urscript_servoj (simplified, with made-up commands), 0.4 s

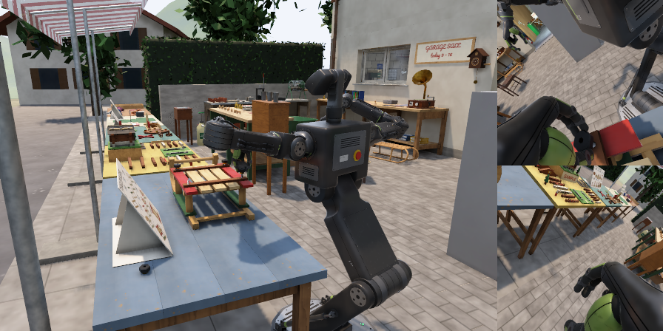R joints 138 92 -108 122 89 -82 26, 383 -380 271, 1 0 -100, 99 10 1, 42, tips 15 18 124, 24 75 125, 6 75 125, -10 40 66, -22 39 60. L joints -1 103 6 125 137 -70 -66, 286 272 199, -1 1 -100, 9 100 1, 24, tips 15 -26 124, 24 -65 125, 6 -66 125, -10 -43 56, -22 -42 51. Torso joints 413. Base. Camera -894 1112 592, 78 -58 -25, -60 -80 0
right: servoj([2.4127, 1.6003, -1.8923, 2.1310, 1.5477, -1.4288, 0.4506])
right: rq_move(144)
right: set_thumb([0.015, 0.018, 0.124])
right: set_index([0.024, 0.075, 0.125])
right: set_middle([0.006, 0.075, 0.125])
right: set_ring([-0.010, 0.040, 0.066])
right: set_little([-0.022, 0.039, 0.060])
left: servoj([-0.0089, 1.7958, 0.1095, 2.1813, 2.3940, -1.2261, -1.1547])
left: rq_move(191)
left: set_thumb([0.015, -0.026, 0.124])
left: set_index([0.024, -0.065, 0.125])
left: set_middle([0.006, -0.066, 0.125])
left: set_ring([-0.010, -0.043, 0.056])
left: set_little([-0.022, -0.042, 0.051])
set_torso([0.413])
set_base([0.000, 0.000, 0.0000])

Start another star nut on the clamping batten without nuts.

right: set_middle([0.006, 0.076, 0.125])
right: set_ring([-0.010, 0.040, 0.065])
left: servoj([-0.0001, 1.7751, 0.0863, 2.1922, 2.3648, -1.2154, -1.1534])
left: rq_move(230)
left: set_thumb([0.019, -0.056, 0.113])
left: set_index([0.021, -0.047, 0.119])
left: set_middle([0.006, -0.053, 0.119])
left: set_ring([-0.011, -0.043, 0.055])
left: set_little([-0.021, -0.041, 0.051])
